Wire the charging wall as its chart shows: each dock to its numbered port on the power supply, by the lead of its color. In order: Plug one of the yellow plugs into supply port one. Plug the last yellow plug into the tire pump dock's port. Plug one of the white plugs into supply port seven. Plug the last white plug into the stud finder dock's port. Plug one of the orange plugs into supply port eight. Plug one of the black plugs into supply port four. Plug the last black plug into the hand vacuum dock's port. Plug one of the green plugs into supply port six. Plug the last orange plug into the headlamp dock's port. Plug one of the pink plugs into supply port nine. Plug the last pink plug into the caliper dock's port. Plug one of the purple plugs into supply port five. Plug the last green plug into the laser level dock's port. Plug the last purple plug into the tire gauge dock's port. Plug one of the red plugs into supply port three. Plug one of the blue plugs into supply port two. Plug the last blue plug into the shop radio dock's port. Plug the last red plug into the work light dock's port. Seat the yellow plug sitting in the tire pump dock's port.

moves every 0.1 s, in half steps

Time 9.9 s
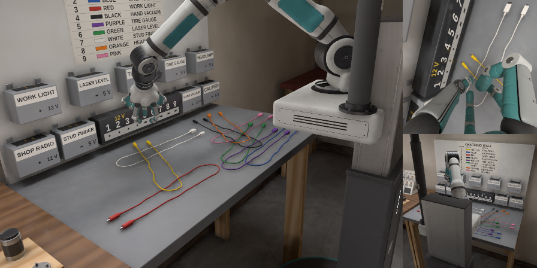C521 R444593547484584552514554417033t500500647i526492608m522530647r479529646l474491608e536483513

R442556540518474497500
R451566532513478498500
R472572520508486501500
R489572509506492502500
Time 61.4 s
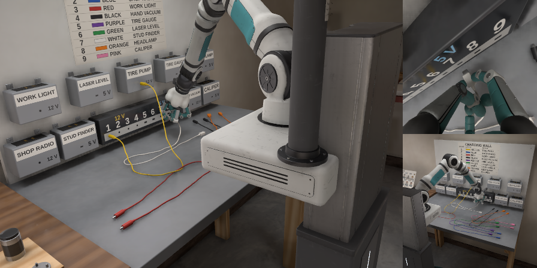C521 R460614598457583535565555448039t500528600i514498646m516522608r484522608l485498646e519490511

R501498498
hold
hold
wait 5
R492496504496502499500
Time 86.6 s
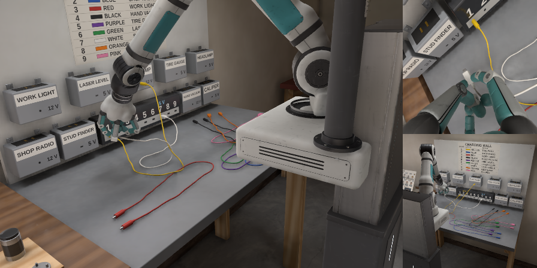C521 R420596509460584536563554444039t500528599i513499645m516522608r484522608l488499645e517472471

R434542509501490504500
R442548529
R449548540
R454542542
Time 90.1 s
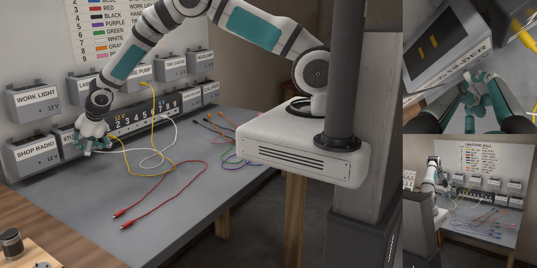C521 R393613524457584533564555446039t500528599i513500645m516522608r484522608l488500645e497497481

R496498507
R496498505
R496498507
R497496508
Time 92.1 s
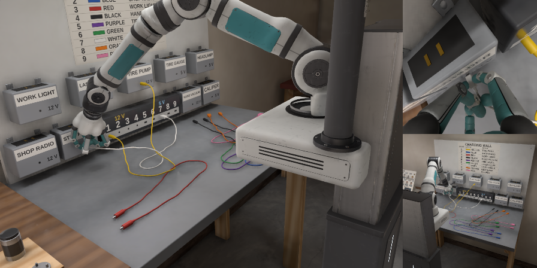C521 R391613526457584533564554446039t500528599i513502645m516522608r484522608l488503644e496498482

R499504502
R497506501
R499500504
R498492506
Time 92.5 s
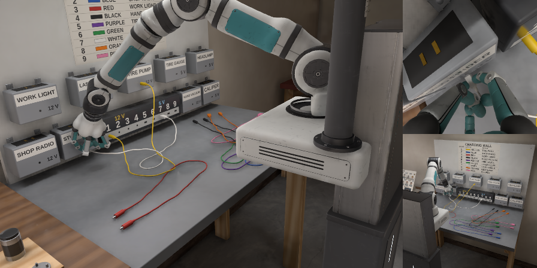C521 R391614526457584533565554446039t500528600i513502645m516522608r484522608l489503644e496499482

R500488506
R500488506
R499494504
R499502504
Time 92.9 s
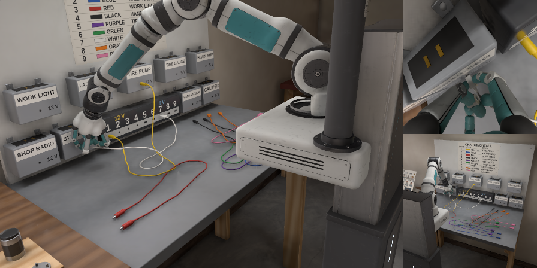C521 R391613526457584533565554446039t500528599i513502645m516522608r484522608l488503644e496498482

R499504504
R499504504
R499498504
R497492503
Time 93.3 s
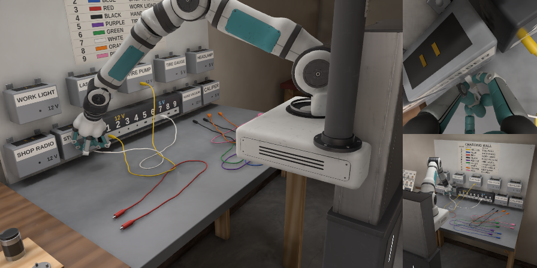C521 R391614526457584533565554446039t500528600i513502645m516522608r484522608l489503644e496499482

R495490503
R495490503
R497494503
R499500504
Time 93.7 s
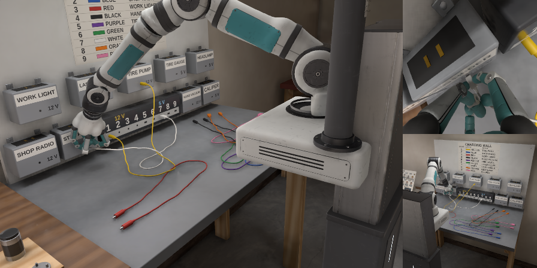C521 R391613526457584533565554446039t500528599i513503644m516522608r484522608l489503644e496499482

R499504504
R497504503
R496498505
R496492505
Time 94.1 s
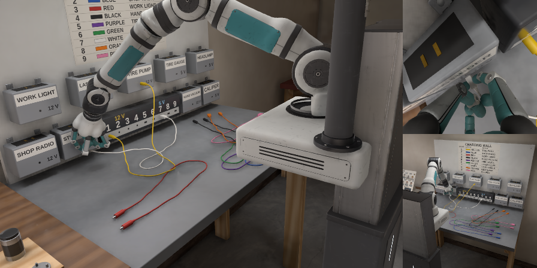C521 R391614526457584533565554446039t500528600i513503644m516522608r484522608l489504643e496499482

R498492506
hold
hold
hold
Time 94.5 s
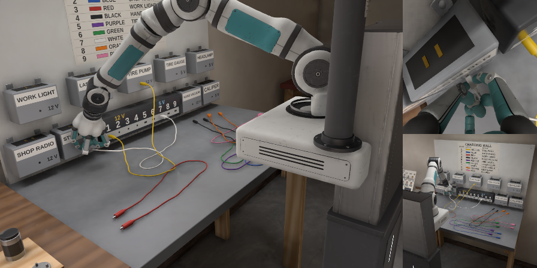C521 R391613526457584533565554446039t500528599i513503644m516522608r484522608l489504643e496499482

R495494503
R495492503
R495496503
R497500503
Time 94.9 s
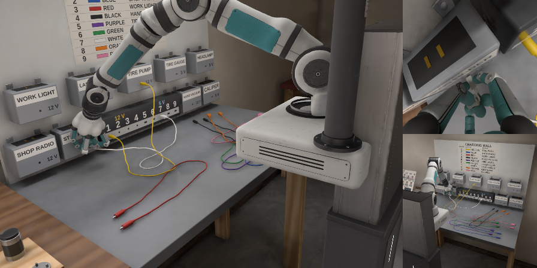C521 R390613526457584533565554446039t500528600i514504644m516522608r484522608l489504643e496499482

R497504503
R497506503
R496500505
R498494506
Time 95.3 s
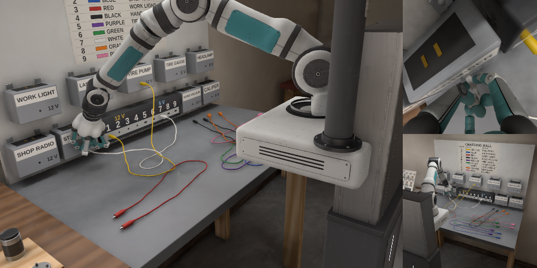C521 R390614526457584533565554446039t500528600i514504644m516522608r484522608l489504643e495500482

R498490506
R498490506
R498496506
R499502504
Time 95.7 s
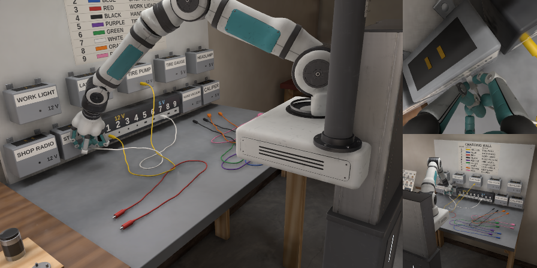C521 R390613527457584533565554446039t500528599i513504644m516522608r484522608l489504643e496499482

R499504504
R498504506
R496500505
R497494503
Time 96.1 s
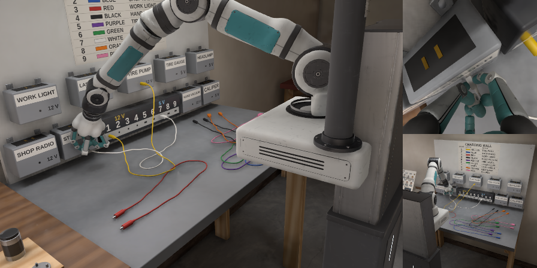C521 R390614527457584533565554446039t500528600i513504644m516522608r484522608l489504643e495500482

hold
hold
hold
R499492504
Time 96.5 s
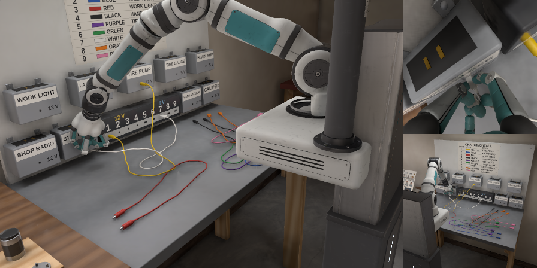C521 R390613527457584533564554446039t500528599i513504644m516522608r484522608l489504643e496500482

R499490504
R498494506
R498498506
R499500504
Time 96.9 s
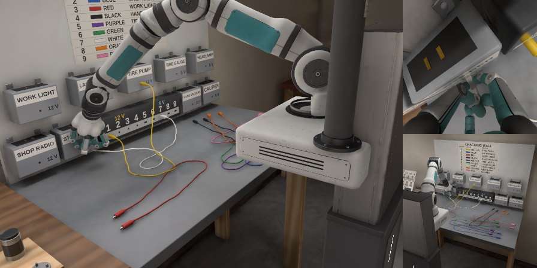C521 R390613527457584533565554446039t500528600i513504644m516522608r484522608l489504644e496500482

R499502504
R498500506
R498494506
R500490506
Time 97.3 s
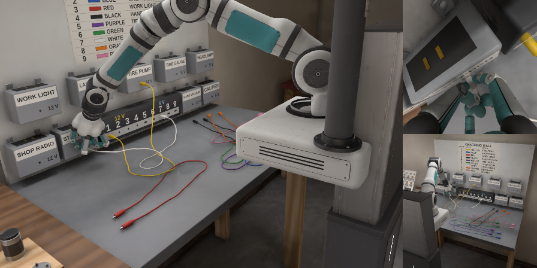C521 R390613527457584533565554446039t500528599i513504644m516522608r484522608l489504643e496500482

R500490506
R498494506
R498498506
R498500506
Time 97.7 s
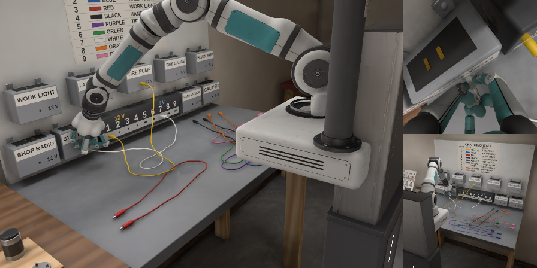C521 R390613527457584533565554446039t500528600i513504644m516522608r484522608l488504644e496500482

R498502506
R498498506
R498496506
R498496506
hold
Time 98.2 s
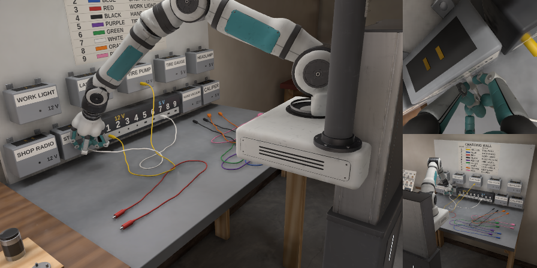C521 R390613527457584533564554446039t500528599i513504644m516522608r484522608l488504644e496500482

hold
R502496501
R507496498
hold
hold
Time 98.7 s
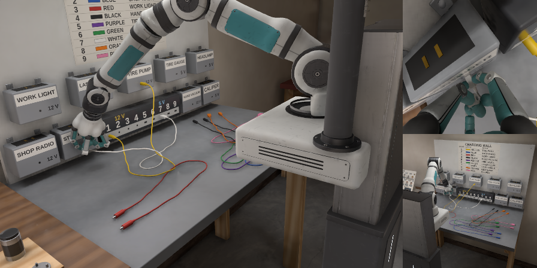C521 R391613526457584533564554446039t500528600i513502644m516522608r484522608l488502644e496499482

hold
Ri506498500l494498500
R501496503
hold
Ri506498500l494498500
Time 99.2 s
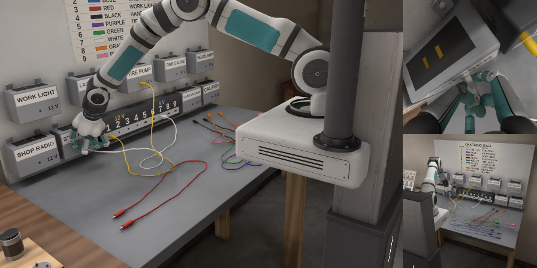C521 R390613527456584533564555446039t500528599i517501644m516522608r484522608l484501644e496499482

Ri506495501l494495501
Ri504494502l495494502
Ri502495502l498495502
Ri500497501l500497502
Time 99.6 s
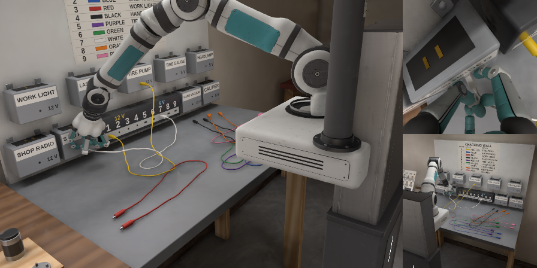C521 R390613527456584533564555446039t500528600i522495646m516522608r484522608l478495646e496499482

Ri499498501
Ri498497501l501498501
Ri498496502l501497501
Ri497495501l501496501
R503494499i498494501l500495500
R511482493i499493500
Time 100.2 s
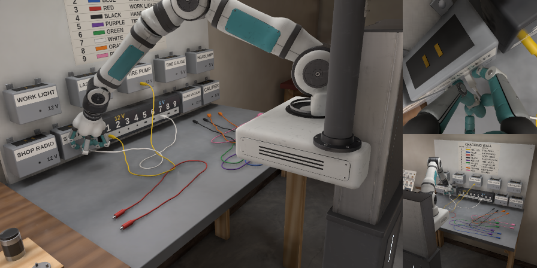C521 R391613526457584533564554446039t500528599i520493647m516522608r484522608l479493647e496499482

R522466486500500500500i501494499l499496499
R540460469i504498499l499501499
R558460454i503503499l500503500
R569466445499498497500i501505500
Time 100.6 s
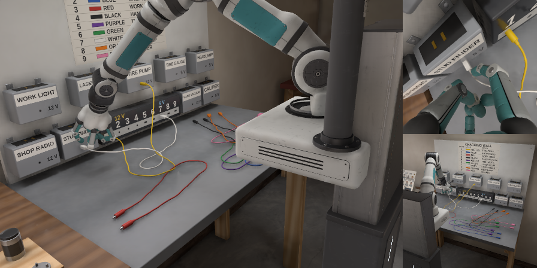C521 R400605518456584533564555447039t500528600i522490646m516522608r484522608l479492646e502488478

R574474443498496493500
R577484441497492489500l500501500
R577492439496490486500
R575496441496490486500
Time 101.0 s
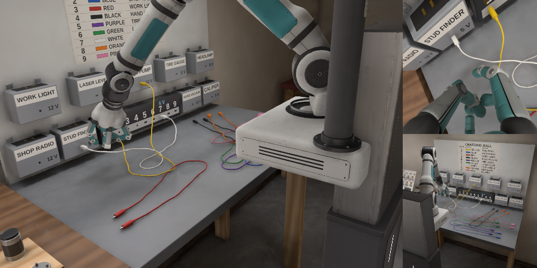C521 R415602507460587530571549449039t500528599i521493646m516522608r484522608l479493647e512477472

R569498445496490486500
R556498458497492489500
R539498471497494491500
R522500484
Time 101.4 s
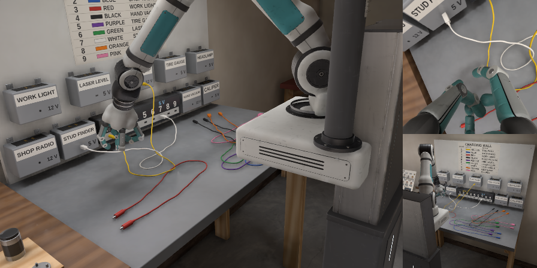C521 R427601497466591525578542453039t500528600i521493646m516522608r484522608l479493647e518471469

R508500494499498497500
hold
hold
hold
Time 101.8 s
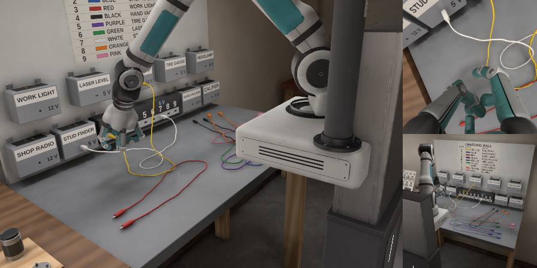C521 R427602496467591525578541454039t500528599i521493646m516522608r484522608l479493647e518471468

B499495500
B497486500
B494476500
B491467500
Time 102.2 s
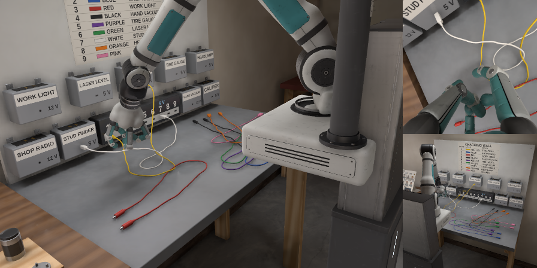C521 R434602501467591525578541454039t500528600i521493646m516522608r484522608l479493647e523471472

B489458500
B488451500
B487445500
B486441499
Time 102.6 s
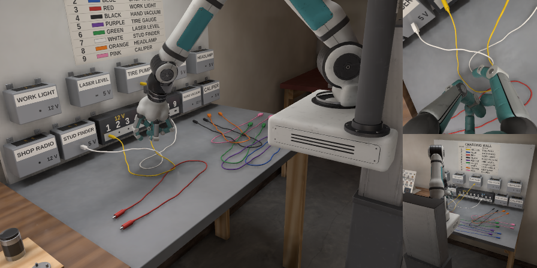C521 R452602515467591525578541453039t500528599i521493646m516522608r484522608l479493647e541471485

B484438499
B484436500
B484436500
B485437500
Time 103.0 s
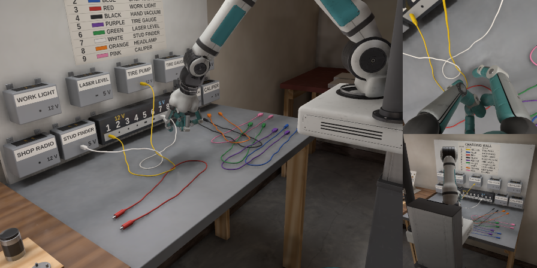C521 R473602530467591525578541453039t500528600i521493646m516522608r484522608l479493647e564471502

B485440500
R502498501 B486445500
B488451500
B490458500
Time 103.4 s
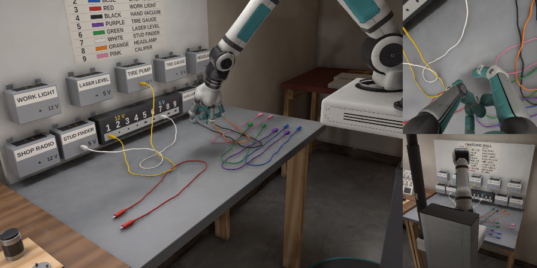C521 R496602547467591525578541453039t500528599i521493646m516522608r484522608l479493647e584471517

B492467500
B494476500
B496485500
hold
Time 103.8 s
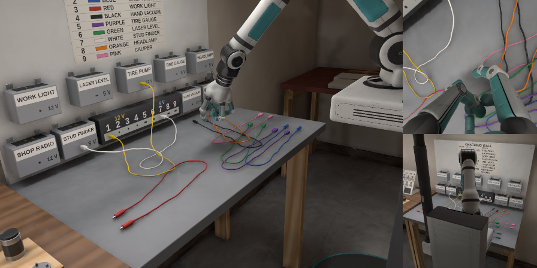C521 R503602553467591525578541453039t500528599i521493646m516522608r484522608l479493647e594471524

hold
hold
hold
hold
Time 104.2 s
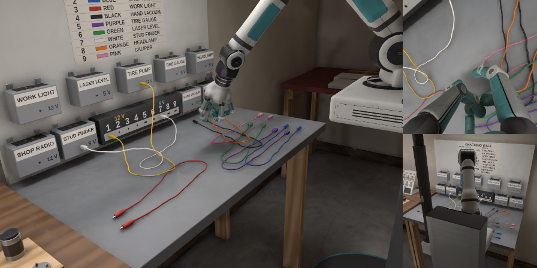C521 R503602552467591525578541453039t500528600i521493646m516522608r484522608l479493647e594471524

hold
hold
hold
R504498527500508500500
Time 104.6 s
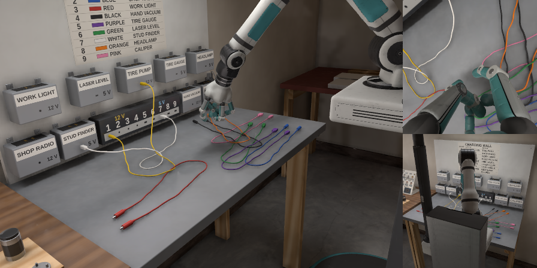C521 R503602553467591525578541453039t500528599i521493646m516522608r484522608l479493647e594471524

R505498554500516500500
R508498578502524501500
R511498594502530501500
R517500601503530499500
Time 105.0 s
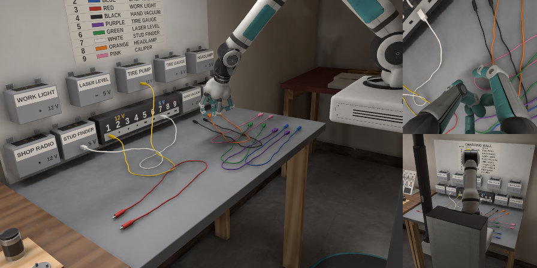C521 R504602569472591531569542441039t500528600i521493646m516522608r484522608l479493647e592473530

R521500602503530499500
R523500602504532499500
R523502602504532501500
R514500602506532502500
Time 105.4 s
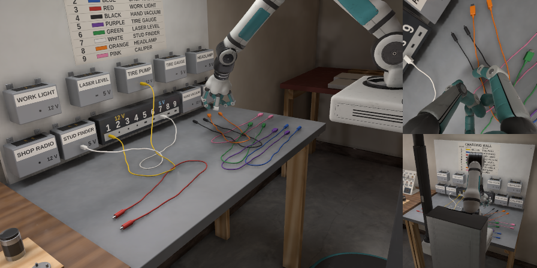C521 R509603595481590539551543425039t500528599i521493646m516522608r484522608l479493647e591477539

R507500604506530502500
R499502603507530504500
R495502604508528507500
R490500604508526507500
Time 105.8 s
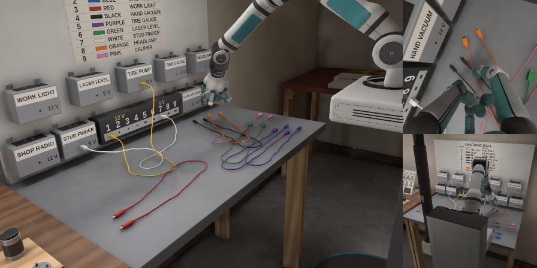C521 R508603618488588546532548418039t500528600i521493646m516522608r484522608l479493647e587485548

R487502601508526509500
R487514595509526509500
R489530583510522508500
R492552554506512506500
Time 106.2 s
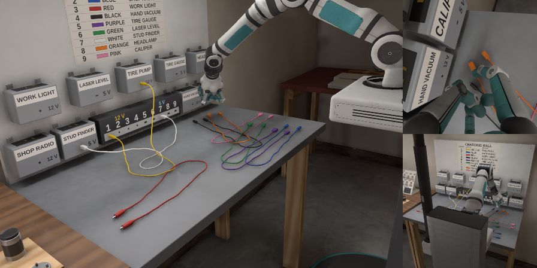C521 R505609638492585553514553417039t500528599i521493646m516522608r484522608l479493647e582497557

R498566525503506503500
R500558506
R500542500
R501524498
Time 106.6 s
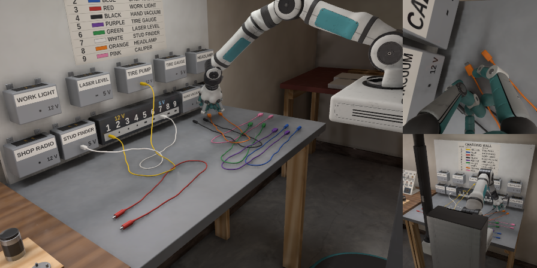C521 R505621640493584553513554417039t500528600i521493646m516522608r484522608l479493647e578506560

R503512499
hold
hold
hold
R501508511501504503500
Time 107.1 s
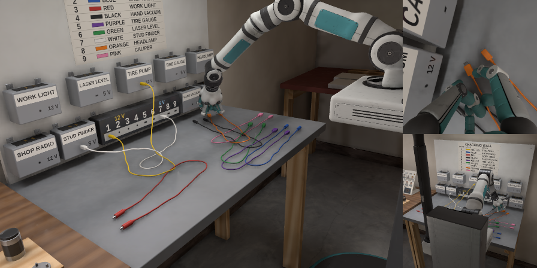C521 R505621640492584554513554417039t500528599i521493646m516522608r484522608l479493647e578507561

R499518521501506503500
R499526521500506500500
R499524516500506500500
R501522509
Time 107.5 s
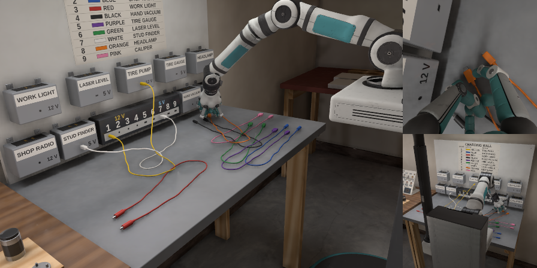C521 R504626644494584554509554417039t500528599i521493646m516522608r484522608l479493647e576515563

R503518503
hold
R504510501
hold
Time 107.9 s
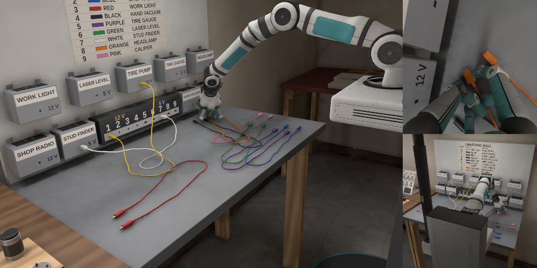C521 R504628644494584554508554416037t500528600i521493646m516522608r484520606l479493647e576516563

hold
R506508502500502500500t500500501
R506508502497502501500
R506506502496500501500
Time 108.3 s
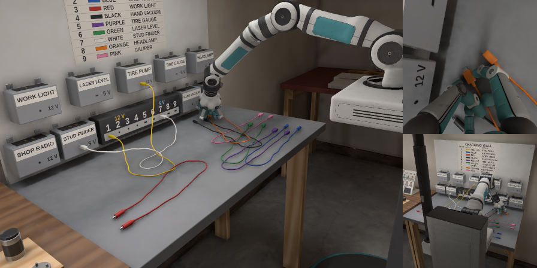C521 R504629644493585552507552415037t500528600i521493646m516522608r485520605l479493647e576516564

R505506504496500501500
R506504502497500501500
R506504502497500501500
R504504501496500501500t500500499
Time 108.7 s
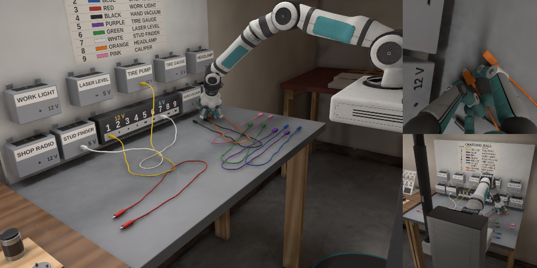C521 R504629645491587549506549413038t500528600i521493646m516522608r484520606l479493647e577516565

R504502499496500501500
R504502499496500501500
R504502501495502503500t500500501
Rt500500501
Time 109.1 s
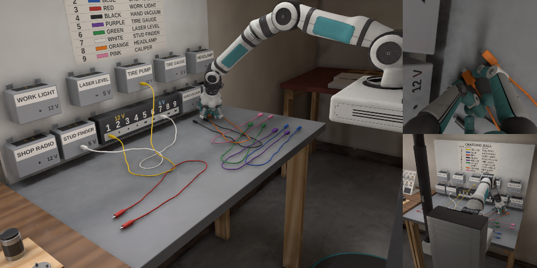C521 R504629645490589545505546411038t500528599i521493646m516522608r484520607l479493647e578516566

hold
R503500499i501501501
hold
hold
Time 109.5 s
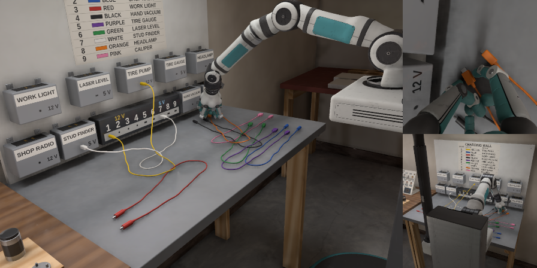C521 R504629645490589545504545411038t500528600i521493647m516522608r484521607l479493647e578516566

Rt500500499i499502501l502501500
Ri494503500l507502499
hold
Rt500500501l507502499
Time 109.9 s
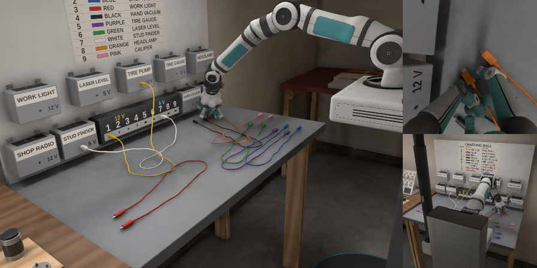C521 R504629645490589545505545411038t500528599i519493647m516522608r484521608l482494646e578516566

Rt500500501l508503498
Ri499502500l508503497
Ri498502499l509503496
hold
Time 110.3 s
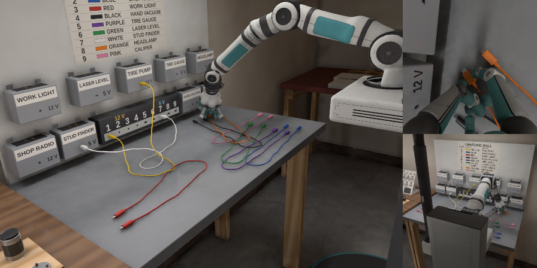C521 R504629645490589545505546411039t500528600i517494648m516522608r484522608l487496646e578516566

Rl507502497
Rt500500499l506501497
Ri497503498l506500498
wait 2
Rt500500501i490504496l512504492
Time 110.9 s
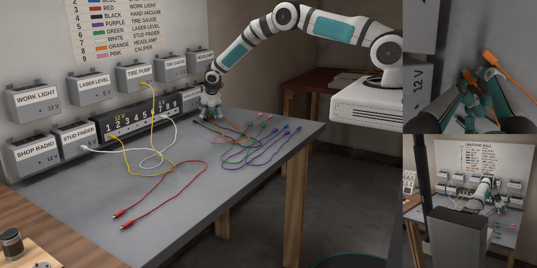C521 R504629645490589545505546411039t500528599i518494647m516522608r484522608l488497646e578516566

Ri489504495
Rl512503493
Rl511501494
Rl510499495
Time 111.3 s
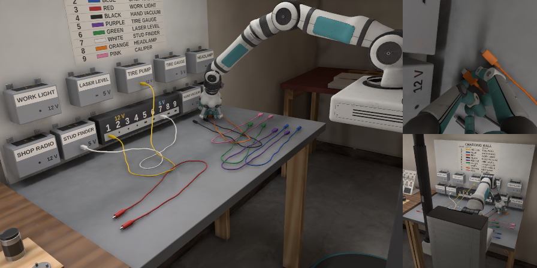C521 R504629645490589545505546411039t500528600i518494648m516522608r484522608l489499645e578516566

Rt500500499i490504495
Ri490505495
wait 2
R504500499503498497500
R505498497508498494500
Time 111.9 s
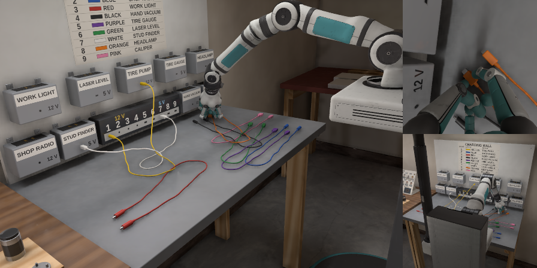C521 R504629645491588546506547412039t500528599i518495648m516522608r484521608l489499645e577516566

R505496497510500495500t500500501
R505492497510500495500i489502495
R505478497508500494500i489501495
R503464499508500496500t500500499
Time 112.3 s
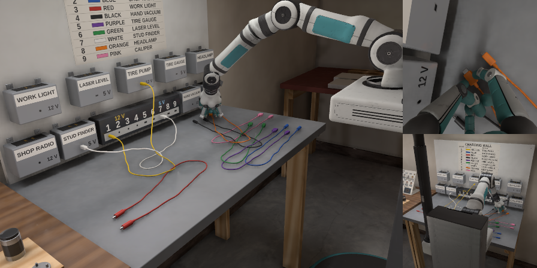C521 R504627645494585552508552415039t500528600i518496648m516522608r484521608l490498645e577514564

R503456499l510500495
R503458499503500499500i489501495
R504472501
hold
